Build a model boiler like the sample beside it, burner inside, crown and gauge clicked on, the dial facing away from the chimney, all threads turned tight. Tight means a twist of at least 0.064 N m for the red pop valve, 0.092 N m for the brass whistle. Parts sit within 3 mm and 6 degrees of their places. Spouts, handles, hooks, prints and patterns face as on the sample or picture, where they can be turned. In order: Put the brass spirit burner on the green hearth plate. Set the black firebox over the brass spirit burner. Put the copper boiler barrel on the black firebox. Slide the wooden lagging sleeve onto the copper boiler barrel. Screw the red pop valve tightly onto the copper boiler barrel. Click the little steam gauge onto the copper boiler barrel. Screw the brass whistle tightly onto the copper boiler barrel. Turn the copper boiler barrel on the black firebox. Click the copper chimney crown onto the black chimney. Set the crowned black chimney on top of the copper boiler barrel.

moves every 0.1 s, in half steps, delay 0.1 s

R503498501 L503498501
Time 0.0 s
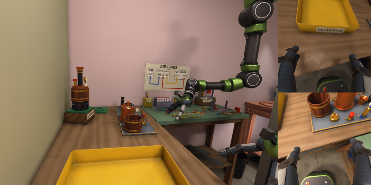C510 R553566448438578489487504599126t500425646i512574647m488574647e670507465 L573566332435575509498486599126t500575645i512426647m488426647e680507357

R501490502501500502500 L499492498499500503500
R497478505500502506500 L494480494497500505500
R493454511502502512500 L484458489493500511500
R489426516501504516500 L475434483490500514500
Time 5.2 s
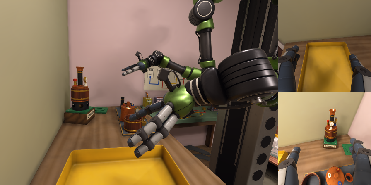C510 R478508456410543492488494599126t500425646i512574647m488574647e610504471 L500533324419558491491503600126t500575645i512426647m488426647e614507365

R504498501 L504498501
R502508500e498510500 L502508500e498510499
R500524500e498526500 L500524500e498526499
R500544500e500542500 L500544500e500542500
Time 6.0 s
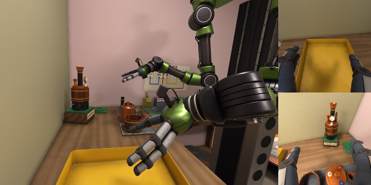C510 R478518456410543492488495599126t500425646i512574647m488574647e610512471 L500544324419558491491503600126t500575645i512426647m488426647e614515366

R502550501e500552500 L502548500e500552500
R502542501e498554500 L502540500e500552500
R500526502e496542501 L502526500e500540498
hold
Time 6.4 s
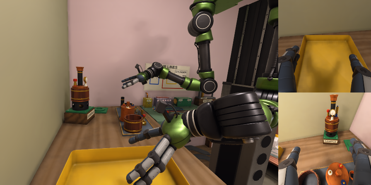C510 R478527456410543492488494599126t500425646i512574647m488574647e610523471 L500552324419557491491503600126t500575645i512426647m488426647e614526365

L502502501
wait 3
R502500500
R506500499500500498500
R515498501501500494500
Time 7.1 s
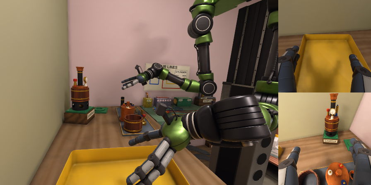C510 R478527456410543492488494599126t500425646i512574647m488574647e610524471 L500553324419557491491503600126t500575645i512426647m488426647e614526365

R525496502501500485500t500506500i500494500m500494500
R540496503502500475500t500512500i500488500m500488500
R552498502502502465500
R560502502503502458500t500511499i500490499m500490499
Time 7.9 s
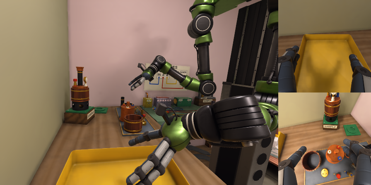C510 R492528456428569494488496599093t500444646i512554647m488554647e609524471 L500553324419558491491503600126t500575645i512426647m488426647e614526365

R558526503504502454500t500511500i500489500m500489500
R556530501502500454500t500502500i500498500m500498500
R554534502502500454500t500512499i500491500m500491500
R550538503504502454500t500505500i500495500m500495500
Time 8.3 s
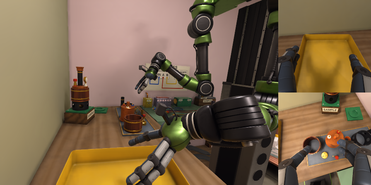C510 R502533457449586496488497599070t500456646i512543647m488543647e605525472 L500553324419557491491503600126t500575645i512426647m488426647e614526365

R546544504504502456500t500512498i500491499m500491499
R540548503504502456500t500499500i500498500m500498500
R533552502504500456500t500498500
R525554500502500456500t500496501i500502500m500502500
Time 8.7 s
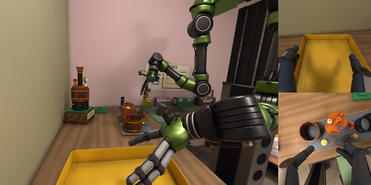C510 R511542457476597498488499599056t500464645i512537646m488537646e599526472 L500553324419557491491503600126t500575645i512426647m488426647e614526366

R516550500501502463500
R510542500501502471500
R506530499502502481500
R504516499502500489500
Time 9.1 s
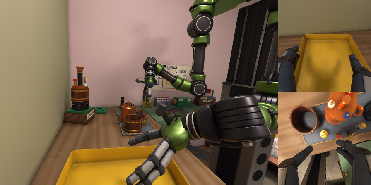C510 R514549457495600500489500599060t500461646i512538646m488538646e595526472 L500553324419558491491503600126t500575645i512426647m488426647e614526366

hold
hold
hold
hold
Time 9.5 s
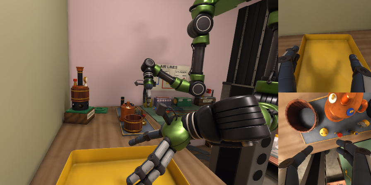C510 R515551457500600500489500599060t500461646i512538646m488538646e593526473 L501553324419557491491503600126t500575645i512426647m488426647e615526366

R500508502499500504500
R500520502499502506500
R500538500499504513500
R500554498498506517500
R499562496498506519500
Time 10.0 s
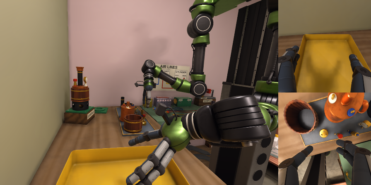C510 R514554457497600500490500599060t500461646i512538646m488538646e596526472 L500553324419558491491503600126t500575645i512426647m488426647e615526366

R499562496499508521500
R499552496498506517500
R500538498499504513500
R502520500500502508500
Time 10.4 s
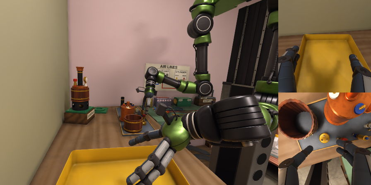C510 R513565456486599499494500600060t500461646i512538646m488538646e605525472 L501553324419557491491503600126t500575645i512426647m488426647e615526366

hold
R502502501
hold
hold
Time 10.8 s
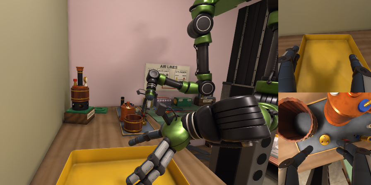C510 R513567456483598499495500600060t500461646i512538646m488538646e608524472 L500553324419558491491503600126t500575645i512426647m488426647e614526365

hold
R498516500
R496532499498502500500
R494550499
R492558500t500504500i500496500m500496500
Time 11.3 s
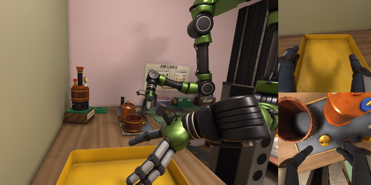C510 R513570456483598499495500600060t500461646i512538646m488538646e607524472 L501553324419558491491503600126t500575645i512426647m488426647e614526365

R492556500t500505500i500495500m500495500
R494546499500500500500t500505500
R498528500t500505500i500495500m500495500
R500514500t500505500i500495500m500495500
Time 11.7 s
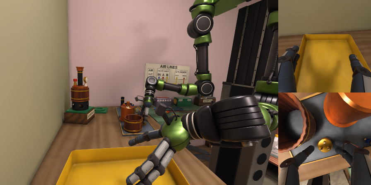C510 R511580456483598499496500600052t500465646i512534646m488534646e606524472 L500553324419558491491503600126t500575645i512426647m488426647e614526366

Rt500505500i500495500m500495500
Rt500505500i500495500m500495500
Rt500505500i500495500m500495500
Rt500505500i500495500m500495500
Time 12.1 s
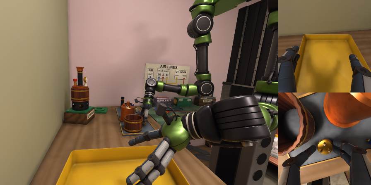C510 R511581456483598499496500600042t500470646i512529646m488529646e606524472 L501553324419557491491503600126t500575645i512426647m488426647e614526366

Rt500502500i500495500m500500501
Rt500500499i500495500m500501500
R502490501t500502500i500499500m500499500
R502474501t500507498i500497499m500494498
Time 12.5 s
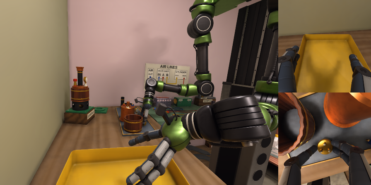C510 R511581456483598499496500600037t500472646i512525647m488528647e606524472 L501553324419557491491503600126t500575645i512426647m488426647e614526366

R500448502500502500500i500497499
R500418500500506500500t500507498i500496499m500494499
R495394503500516500500t500501501i500498501m500498501
R488376509500528500500t500502502i500497501m500497501
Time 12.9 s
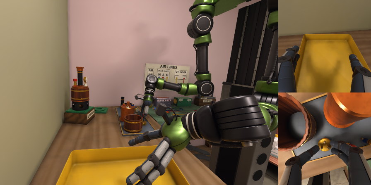C510 R511574456483598499497500600027t500479644i512522646m488523646e606524472 L500553324419557491491503600126t500575645i512426647m488426647e614526366

R474374519500538500500i500497501m500497501
R456378531500544500500t500504500i500495500m500495500
R434394544500546500500t500506500i500494500m500495500
R417416557500546500500t500506500i500494500m500495500
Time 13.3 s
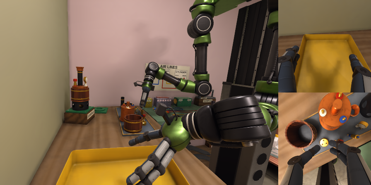C510 R507553458483598502516500599021t500481646i512518647m488520647e601525472 L501553324419557491491503600126t500575645i512426647m488426647e614526365

R403440566500544500500t500505500i500495500m500495500
R394464572500544500500t500505500i500494500m500495500
R389482578500544500500t500506500i500494500m500495500
R387498578500546500500t500505500i500494500m500495500
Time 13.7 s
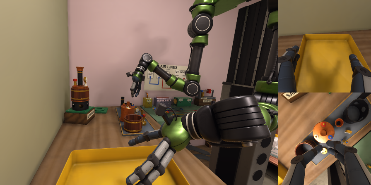C510 R491541469484599507541500591009t500487646i512512647m488514647e583526473 L500553324419558491491503600126t500575645i512426647m488426647e614526366

R387510578500546502500t500506500i500494500m500495500
R388520576502544501500m500495500
R390530575502544501500m500495500
R390538575500544502500t500502499i500497499m500498499
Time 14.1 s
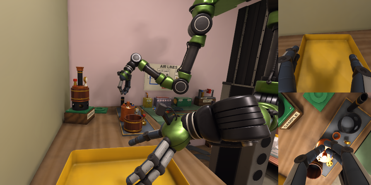C510 R469543483488599511566500575000t500494646i512505647m488508647e563523477 L500553324419558491491503600126t500575645i512426647m488426647e615526366

R392546573500544502500t500507497i500494497m500495498
R394552572500544502500t500510495i500492496m500494497
R397556569502544501500t500513493i500490495m500491496
R399560569502546501500t500506498i500495498m500496499
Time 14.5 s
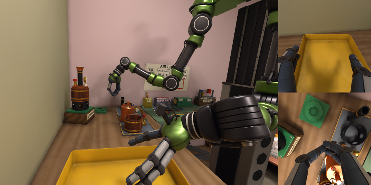C510 R453550494491599513581500558000t500496645i512504646m488505646e553520480 L500553324419558491491503600126t500575645i512426647m488426647e615526366

R401566567503544503500t500501500i500498499m500500501
R404574564503544503500m500501500
R413576558501542504500t500501500i500498500
R427576548500538502500
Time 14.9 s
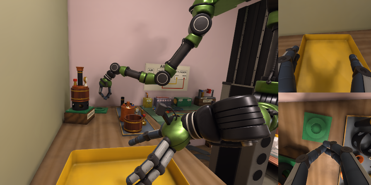C510 R435561506495599515594500535000t500496645i512504646m488506646e539513484 L500553324419558491491503600126t500575645i512426647m488426647e615526366

R447566537500530502500
R470554521502522501500t500501499m500499500
R486536511502514501500i500498499
hold
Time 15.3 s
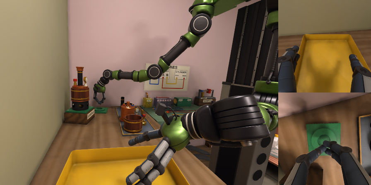C510 R425572513498599516599500516000t500496645i512504647m488506646e527503487 L500553324419558491491503600126t500575645i512426647m488426647e615526366

R502506500
Ri500498499
hold
hold
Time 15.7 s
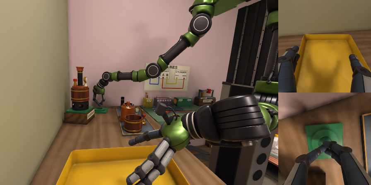C510 R424575514498599517599500513000t500496645i512504647m488506646e526502487 L501552324419557491491503600126t500575645i512426647m488426647e615526366

hold
hold
R501496498
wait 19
R511488493500496500500
R518476490500490500500
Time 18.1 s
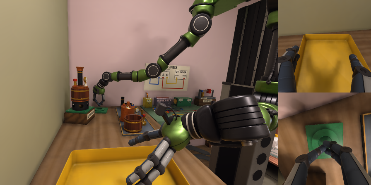C510 R424575514498599517599500513000t500496645i512504647m488506646e526502487 L500553324419558491491503600126t500575645i512426647m488426647e615526366

R534458480500482500500t500493501i500507500m500507501
R548444470500474500500t500477502i500522501m500521502
R570434459500466500500t500472501i500528500m500530500
R584428447500458500500t500472500i500526500m500526500
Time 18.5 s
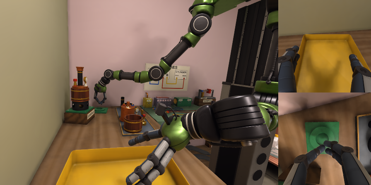C510 R428569511496599517598500521004t500489646i512509647m488511647e532508486 L500553324419558491491503600126t500575645i512426647m488426647e615526366

R595430441500456500500t500482499i500519499m500517499
R602436437500454500500
R606446434500454500500
R610452433500452498500
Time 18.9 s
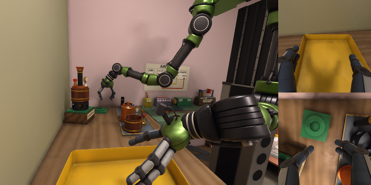C510 R443558502491598516590501544057t500462646i512536647m488537647e547517482 L501552324419557491491503600126t500575645i512426647m488426647e615526366

R611460431500452498500
R613466430500454498500
R613476430500454498500
R615482430500454498500
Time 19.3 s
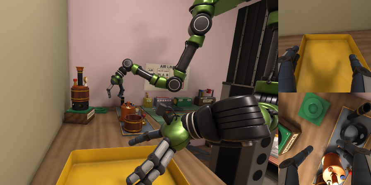C510 R461551490487598513574501567060t500461646i512538647m488538647e562523478 L500553324419557491491503600126t500575645i512426647m488426647e615526366

R615488430500454498500
R615494428500454498500
R615502428500454498500
R615510428500454498500
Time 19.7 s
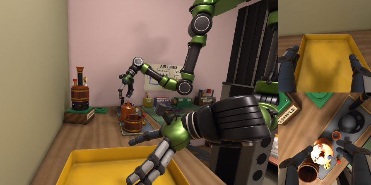C510 R480548478484598510554500584060t500461646i512538647m488538647e577526474 L500553324419557491491503600126t500575645i512426647m488426647e615526366

R613520428500454498500
R611530431500454498500
R604544434498454499500
R594558439498454499500
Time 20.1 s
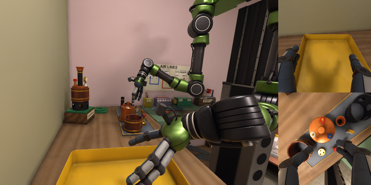C510 R499551466483598506529500596060t500461646i512538647m488538647e594526472 L501553324419557491491503600126t500575645i512426647m488426647e615526366

R575568452498458499500
R553572465500464500500
R530562479500474500500
R514546490500482500500
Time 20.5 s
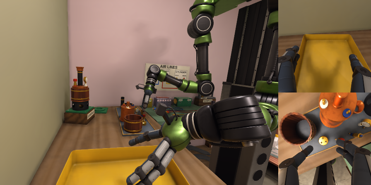C510 R512561457482598501505500600060t500461646i512538647m488538647e607524472 L501553324419557491491503600126t500575645i512426647m488426647e614526366

R505526497
hold
hold
hold
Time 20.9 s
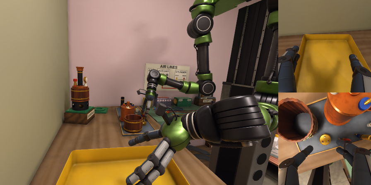C510 R514568455482598500497500600060t500461646i512538647m488538647e609524472 L500553324419558491491503600126t500575645i512426647m488426647e614526365

hold
R500500502
R500502502
R497516503
R495532503
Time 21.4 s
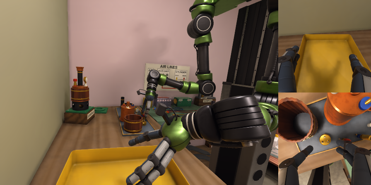C510 R514568455482598500497500600060t500461646i512538647m488538647e608524472 L500553324419558491491503600126t500575645i512426647m488426647e614526365

R490550502
R490558502t500504500i500496500m500496500
R492556502t500505500i500495500m500495500
R494548501t500505500m500495500
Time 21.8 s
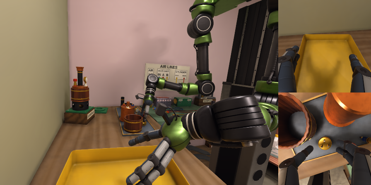C510 R512576456482598500497500600057t500462646i512537647m488537647e607524472 L500553324419558491491503600126t500575645i512426647m488426647e614526365

R496530501500500500500t500505500i500495500m500495500
Rt500505500i500495500m500495500
Rt500505500i500495500m500495500
R502500500t500506500i500495500m500495500
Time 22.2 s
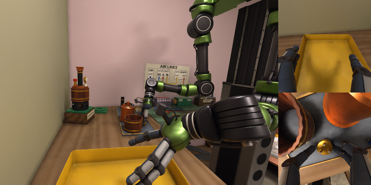C510 R511581456483598500497500600044t500469646i512531647m488530647e606524472 L500553324419557491491503600126t500575645i512426647m488426647e614526366

Rt500506500i500495500m500494500
Rt500503500i500495500m500494500
Rt500500499i500495500m500499500
Ri500495500
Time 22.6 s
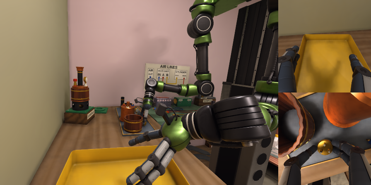C510 R511581455483598500497500600038t500472646i512526647m488528647e606524472 L501553324419557491491503600126t500575645i512426647m488426647e614526366

Rt500504499i500499500m500497499
Rt500510498i500497499m500493498
R500500502t500513497i500495498m500491498
Ri500494498
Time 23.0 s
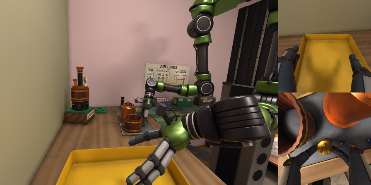C510 R511581455483598500497500600036t500472645i512525647m488527647e606524472 L500553324419558491491503600126t500575645i512426647m488426647e614526366

Ri500494498m500491498
Rt500510498
R502500501m500490498
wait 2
R502484501
R502464501
R500432502500504500500
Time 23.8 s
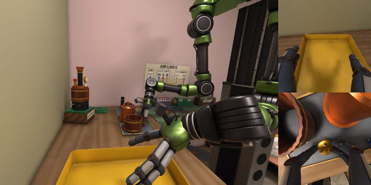C510 R511581456483598500497500600034t500474645i512523646m488527647e606524472 L500553324419558491491503600126t500575645i512426647m488426647e614526365

R499406502500510500500t500507498i500496500m500492498
R491382506500522500500t500508498i500496500m500491498
R482372512500534500500t500509497i500495499m500490497
R465374525500542500500t500510497i500494498m500489497
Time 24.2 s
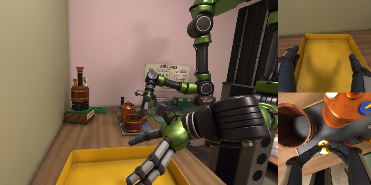C510 R510567456483598501502500600026t500478644i512519645m488524647e606525472 L500553324419557491491503600126t500575645i512426647m488426647e614526366

R445384538500544500500t500511497i500493498m500488497
R424406553500546498500
R408428563500546498500t500506499i500495500m500494499
R395452570500546500500t500505499i500495499m500495499
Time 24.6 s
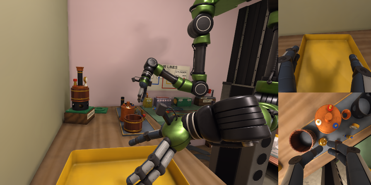C510 R502547462484599505527500596008t500488642i512513644m488514644e595526472 L501553324419557491491503600126t500575645i512426647m488426647e614526365

R408472563500538500500t500497504i500501503m500501503
R444488540t500497504i500501503m500501503
R478496520500510502500t500497504i500501503m500501503
R497498505t500502501i500497501m500497501
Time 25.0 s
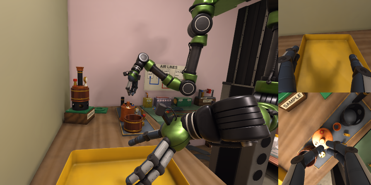C510 R486541472486599508548500588007t500488645i512513646m488513646e578526474 L500553324419558491491503600126t500575645i512426647m488426647e615526366

Rt500504500i500495500m500495500
Rt500505500i500494500m500494500
Rt500505500i500494500m500494500
R504500499500498500500t500501499i500498499m500498499
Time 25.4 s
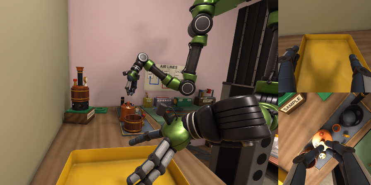C510 R486541472485599508549500587000t500491645i512509647m488509647e579526474 L501552324419557491491503600126t500575645i512426647m488426647e615526366

R511498493500494500500t500506498i500495498m500495498
R523494486500488500500t500506497i500495498m500495498
R539490474500478500500t500494500i500507500m500507500
R553488463500470500500t500476502i500524502m500524502
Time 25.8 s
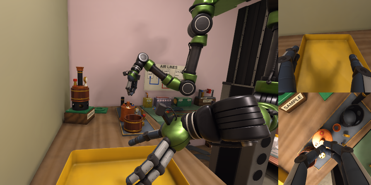C510 R487541472485599508546500589000t500495644i512505646m488505646e580526474 L500553324419558491491503600126t500575645i512426647m488426647e615526366

R564484456500462500500t500468502i500530501m500530501
R569486453500458500500t500472500i500527500m500527500
R573494452500456500500t500484499
R571508452500456500500i500508499
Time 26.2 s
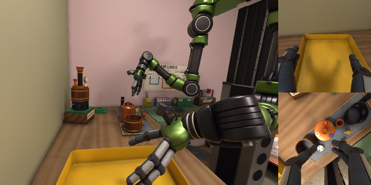C510 R498539464483598504525500597050t500465646i512533647m488533647e588526473 L501553324419557491491503600126t500575645i512426647m488426647e615526366

R564530458500456500500
R551550465500456498500
R537568473498456499500
R524578480498456499500
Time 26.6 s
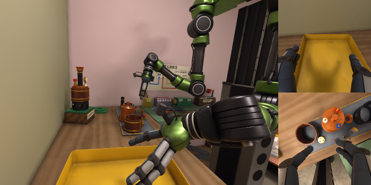C510 R507543457482598501502499600059t500461645i512538646m488537646e595526472 L501553324419557491491503600126t500575645i512426647m488426647e615526366

R515586486500456500500
R508584490500458500500
R503580493500460500500
R501570496500466500500
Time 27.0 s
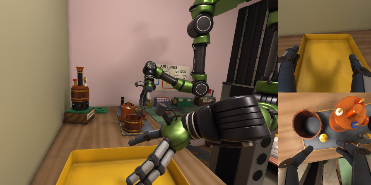C510 R510558454483599496474500596059t500461645i512538646m488538646e598526473 L500553324419558491491503600126t500575645i512426647m488426647e614526366

R500554498500474500500
R500536500500482500500
hold
hold
